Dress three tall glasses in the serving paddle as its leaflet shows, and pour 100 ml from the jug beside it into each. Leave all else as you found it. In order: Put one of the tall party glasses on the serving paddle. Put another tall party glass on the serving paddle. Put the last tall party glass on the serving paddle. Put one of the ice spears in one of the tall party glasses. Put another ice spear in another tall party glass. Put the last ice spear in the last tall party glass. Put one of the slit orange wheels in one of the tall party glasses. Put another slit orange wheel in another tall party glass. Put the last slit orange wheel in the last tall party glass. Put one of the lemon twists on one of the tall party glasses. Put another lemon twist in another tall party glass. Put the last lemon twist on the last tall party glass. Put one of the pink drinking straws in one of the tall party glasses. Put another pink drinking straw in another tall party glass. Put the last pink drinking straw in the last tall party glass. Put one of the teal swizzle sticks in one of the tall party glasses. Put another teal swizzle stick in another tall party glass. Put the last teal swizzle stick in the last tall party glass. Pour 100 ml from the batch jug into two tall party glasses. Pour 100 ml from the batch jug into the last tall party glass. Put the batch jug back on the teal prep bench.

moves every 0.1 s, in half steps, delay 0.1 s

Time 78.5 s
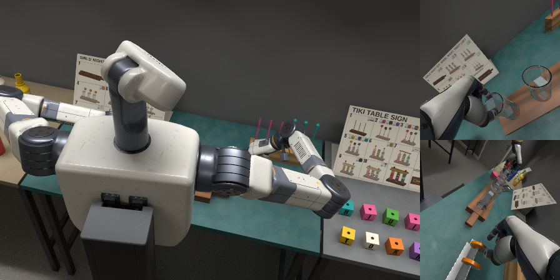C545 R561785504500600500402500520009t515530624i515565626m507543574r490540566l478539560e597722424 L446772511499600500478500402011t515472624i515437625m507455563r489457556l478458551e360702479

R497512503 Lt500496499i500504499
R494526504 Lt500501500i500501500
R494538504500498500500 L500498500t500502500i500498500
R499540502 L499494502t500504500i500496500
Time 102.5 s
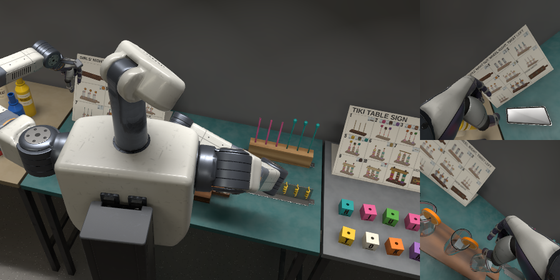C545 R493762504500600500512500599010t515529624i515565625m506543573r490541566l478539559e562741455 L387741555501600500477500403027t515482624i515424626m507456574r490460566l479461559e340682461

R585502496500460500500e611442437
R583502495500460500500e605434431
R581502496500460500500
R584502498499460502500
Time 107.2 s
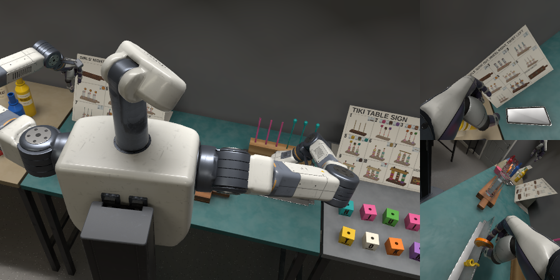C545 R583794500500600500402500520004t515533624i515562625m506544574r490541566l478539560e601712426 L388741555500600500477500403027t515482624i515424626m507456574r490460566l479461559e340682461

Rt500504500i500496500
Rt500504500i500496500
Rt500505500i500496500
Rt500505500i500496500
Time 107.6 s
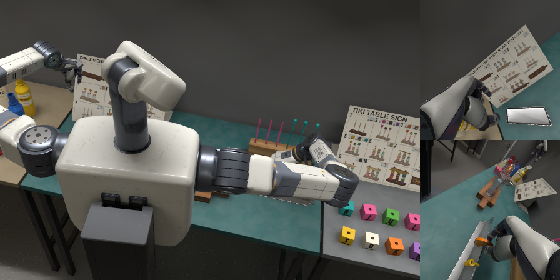C545 R583794500500600500402500520000t515537625i516558625m506544574r490541566l478539560e601712426 L388741555500600500477500403027t515482624i515424626m507456574r490460566l479461559e340682461

Rt500503499i500497499
Rt501506497i501493497m500500498r500500498l501500498
Rt502509496i502490496m500500497r500500497
Rm500500497l501500497
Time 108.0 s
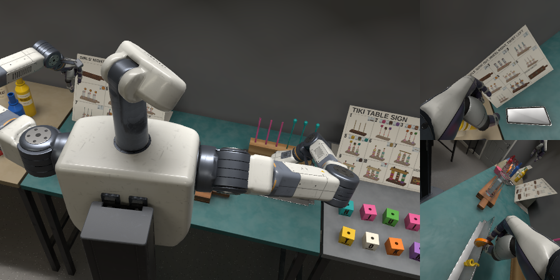C545 R583794500500600500402500520000t515538624i516556625m506544573r490541565l479539559e601712426 L388741555500600500477500403027t515482624i515424626m507456574r490460566l479461559e340682461

R500488500t501510497m500500497r500500497
R500468500m500500497r500500497l501500498
R496450500500502500500m500500497l500500498
R485446499500510500500m500500497r500500497l500500498
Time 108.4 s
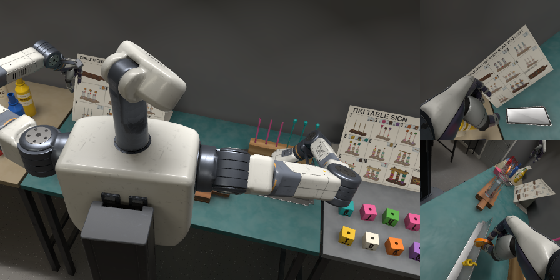C545 R583790500500600501402500520000t515539624i516556625m506544569r490540561l479539556e602710425 L388741555500600500477500403027t515482624i515424626m507456574r490460566l479461559e340682461

R473452498500520500500
R460464498500532500500m500500497r500501497l500501498
R451472499500538500500
R449474500500542500500m500500497r500501498l500501498
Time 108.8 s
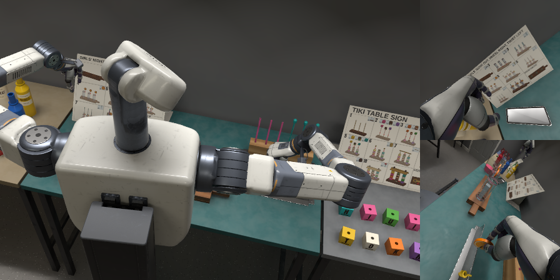C545 R577782500501600500407500536000t515539624i517556625m506544566r490541558l479540553e605704420 L388741555500600500477500403027t515482624i515424626m507456574r490460566l479461559e340682461

R447474499499542502500
R447476499499542502500
R447476499502542501500m500501498r499501499l500501499
R447476499502542501500
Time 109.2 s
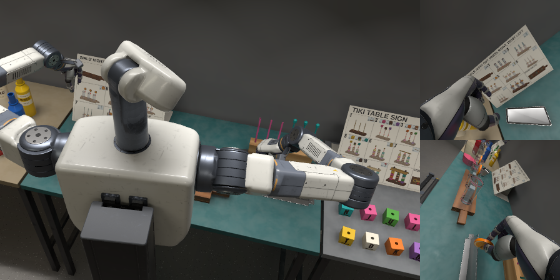C545 R566777500501600500421501561000t515539624i517556625m506544564r490541557l478541552e607698415 L388741555500600500477500403027t515482624i515424626m507456574r490460566l479461559e340682461

R447474499500542500500
R447476499499542502500
R447474499499542502500
R447476499500542500500
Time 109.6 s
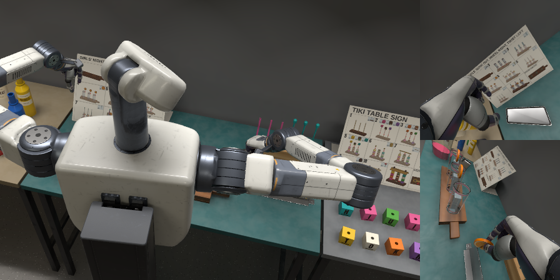C545 R555772499500600500442500581000t515539624i517556625m506545562r490542556l478542551e608695414 L388741555500600500477500403027t515482624i515424626m507456574r490460566l479461559e340682461

R447474499500542500500
R447476499502542501500
R448476502502542501500
R448476502500542500500
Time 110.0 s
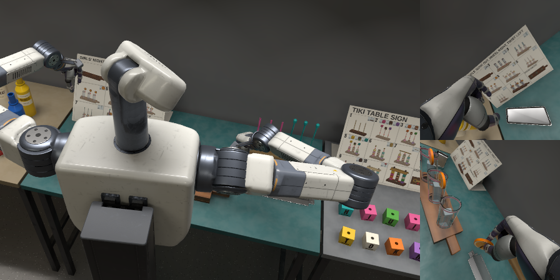C545 R545767499500600500467500594000t515539624i517556625m506545562r490542556l478542551e607698415 L388741555500600500477500403027t515482624i515424626m507456574r490460566l479461559e340682461

R448474502500544500500e479550543
R449474500500544500500
R447476499500542500500
R442476500500542500500
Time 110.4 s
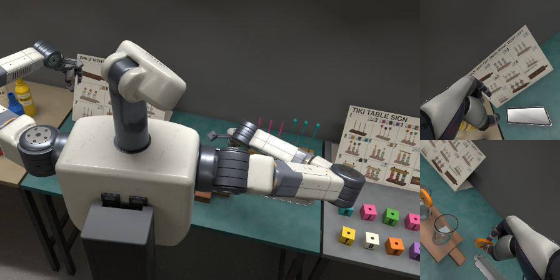C545 R534761499500600501497499600000t515539624i517556625m506545562r490542556l478542551e604708423 L388741555500600500477500403027t515482624i515424626m507456574r490460566l479461559e340682461

R432482500500538500500
R415494500498534499500t503509497r500501499
R417508499498524499500
R441522499498514499500e441548548
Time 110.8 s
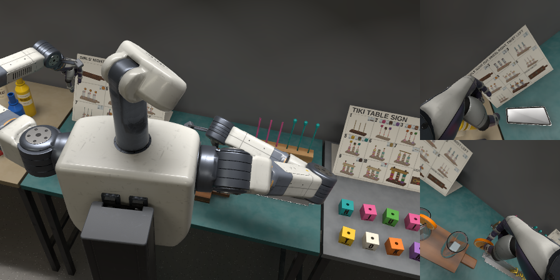C545 R520759499499600501522499598000t515539624i517556625m506545562r490543556l478542551e592724437 L388741555500600500477500403027t515482624i515424626m507456574r490460566l479461559e340682461

R473524498499506497500
R494514500
hold
hold
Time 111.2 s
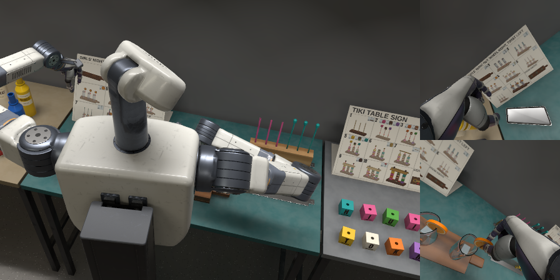C545 R514762499501600500526499596000t516539624i517556625m506545562r490543556l478542551e583731444 L388741555500600500477500403027t515482624i515424626m507456574r490460566l479461559e340682461

hold
R498500499
hold
hold
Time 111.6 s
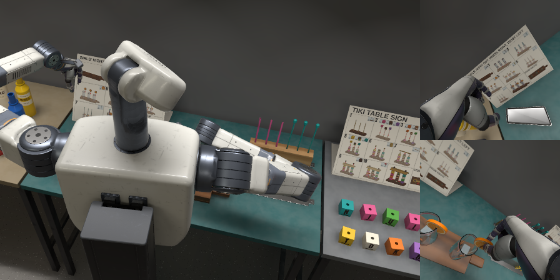C545 R514762499501600500526500597000t516539624i517556625m506545562r490543556l478542551e584731444 L388741555500600500477500403027t515482624i515424626m507456574r490460566l479461559e340682461

hold
R500504500
R499508497
R499510497t500509497
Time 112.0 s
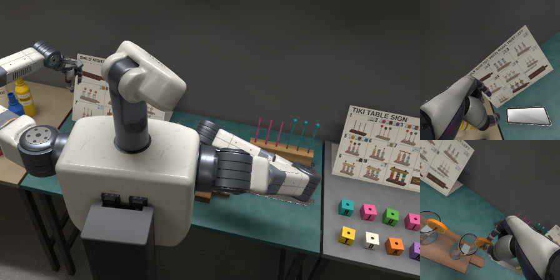C545 R514762499501600500526500597000t516539624i517556625m506545562r490543556l478542551e584731443 L388741555500600500477500403027t515482624i515424626m507456574r490460566l479461559e340682461

R501512498
R501512498
R501512498
R500512500
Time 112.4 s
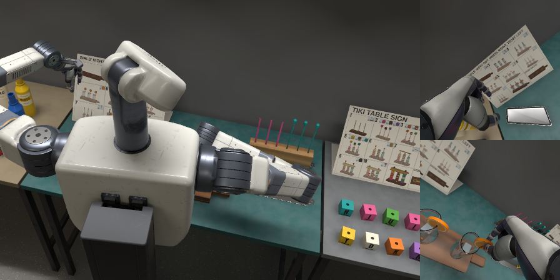C545 R514765498501600500526500597000t515539624i517556625m506545562r490543556l478542551e584731442 L388741555500600500477500403027t515482624i515424626m507456574r490460566l479461559e340682461

R500512500
R500512500
R500512500
R500512500
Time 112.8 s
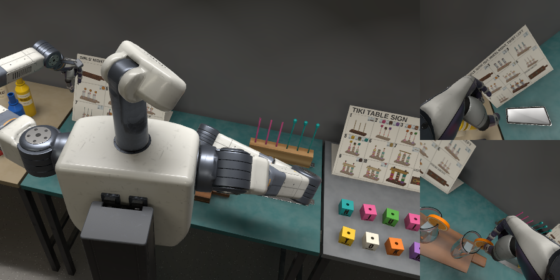C545 R514767498501600500526500597000t515539624i517556625m506545562r490543556l478542551e584732441 L388741555500600500477500403027t515482624i515424626m507456574r490460566l479461559e340682461

R500512500
R500512500
R500512500
R500512500
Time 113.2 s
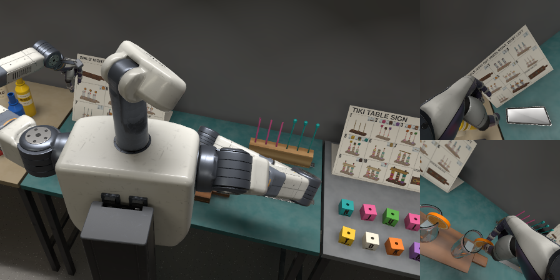C545 R514770498501600500526500597000t515539624i517556625m506545562r490543556l478542551e584733441 L388741555500600500477500403027t515482624i515424626m507456574r490460566l479461559e340682461

R500512500
R500512500
R500508500
R500500500
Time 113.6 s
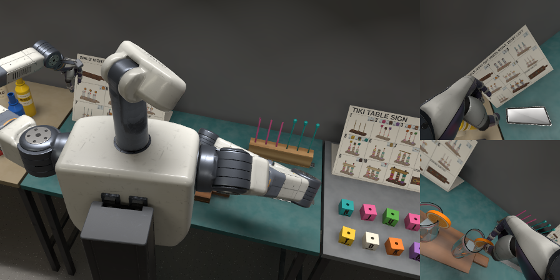C545 R514772498501600500526499597000t515539624i517556625m506545562r490543556l478542551e583733440 L388741555500600500477500403027t515482624i515424626m507456574r490460566l479461559e340682461

Rt503509497
hold
hold
hold
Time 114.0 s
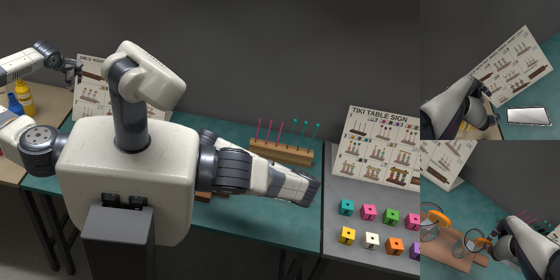C545 R514772498501600500526500597000t516539624i517556625m506545562r490543556l478542551e583733440 L388741555500600500477500403027t515482624i515424626m507456574r490460566l479461559e340682461

hold
Rt501508497i501492497
Rt500504499i500496499
Rt500499500i500501500
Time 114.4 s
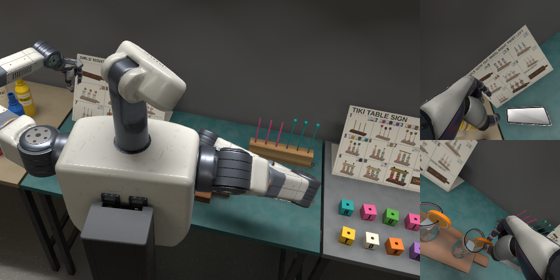C545 R514772498501600500526500597000t516539624i516556625m506545562r490543556l478542551e583733440 L388741555500600500477500403027t515482624i515424626m507456574r490460566l479461559e340682461

Rt500498500i500503500
Rt501496500i500505500
Rt500491500i499508500m500500502r500499502l500499501
Ri499506500m500498507r500498506l500500503
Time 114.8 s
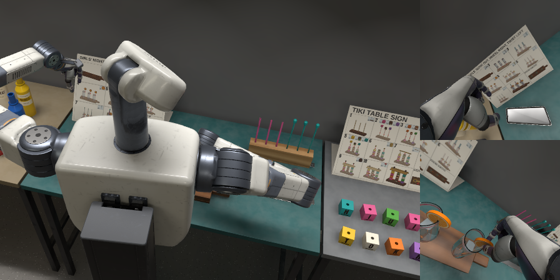C545 R514772498501600500526500597002t516535624i516560625m506545562r490543556l478542551e583733440 L388741555500600500477500403027t515482624i515424626m507456574r490460566l479461559e340682461

Rt499495500m500499505r500499505l500499504
Rm500499507r500499503l501497504
R500484500m500500505r500500502l501498505
R500462500m500500505r500500502
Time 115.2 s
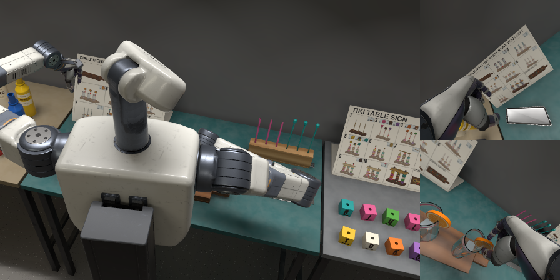C545 R514772498501600500526500597010t515529624i516565625m506543570r490541561l478539556e583733440 L388741555500600500477500403027t515482624i515424626m507456574r490460566l479461559e340682461

R518450498500492500500r500500502
R544454497500480500500m500500502r500500502l500500502
R569474494500470500500r500500502
R579494494499464502500r500500502
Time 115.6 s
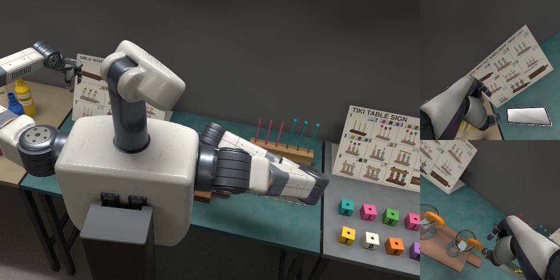C545 R520763498501600500518499598010t515529624i515565625m506543574r490541564l478539559e588728439 L387741555501600500477500403027t515482624i515424626m507456574r490460566l479461559e340682461

R585510491499460502500l501500500
R586516492500460500500r500499501
R586518494500460500500
R586520494499460502500
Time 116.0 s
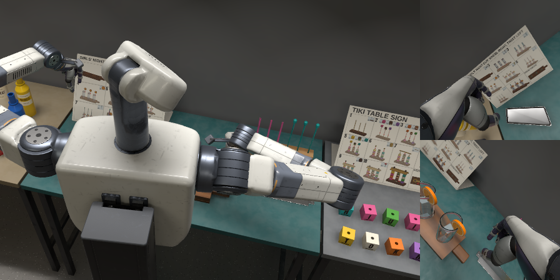C545 R536765496501600500490500600010t515529624i515565625m507543574r490540566l479539560e603710423 L388741555500600500477500403027t515482624i515424626m507456574r490460566l479461559e340682461

R584522493499460502500
R585524491501460503500
R584522493502462501500
R583520495500464500500
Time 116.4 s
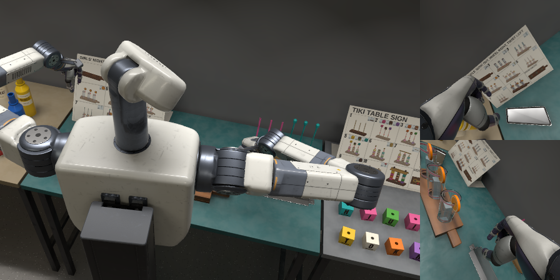C545 R551768495500600500466500594010t515529624i515565625m507543574r490540566l479539560e608693411 L388741555500600500477500403027t515482624i515424626m507456574r490460566l479461559e340682461

R579520496500464500500
R574520496500464500500
R573520493500464500500
R578520493500462500500
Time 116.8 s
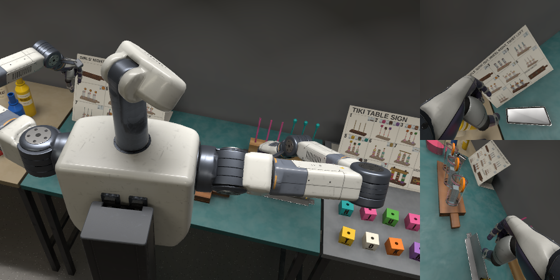C545 R569773494500600500442500581010t515529624i515565625m507543574r490540566l479539560e609687408 L388741555500600500477500403027t515482624i515424626m507456574r490460566l479461559e340682461

R582520493500460500500
R581522494499460502500
R583522495500460500500
R581522494502458501500
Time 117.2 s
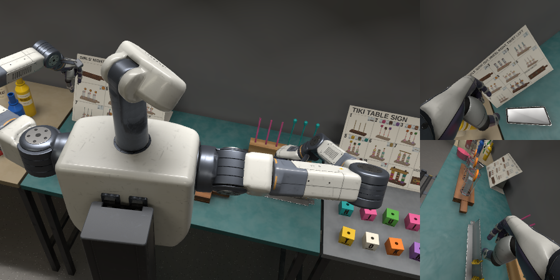C545 R586777493500600500422500563010t515529624i515565625m507543574r490540566l479539560e609689409 L388741555500600500477500403027t515482624i515424626m507456574r490460566l479461559e340682461

R582522493500458500500
R584522493500460500500
R584524493500462500500e487544546
R579526496501462498500
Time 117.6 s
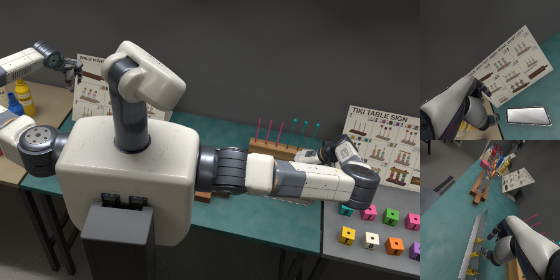C545 R603782491499600500408499539010t515529624i515565625m507543574r490540566l479539560e608697414 L388741555500600500477500403027t515482624i515424626m507456574r490460566l479461559e340682461

R565530497499468497500
R540536496498480499500
R516532497498492499500
R503520499499496497500
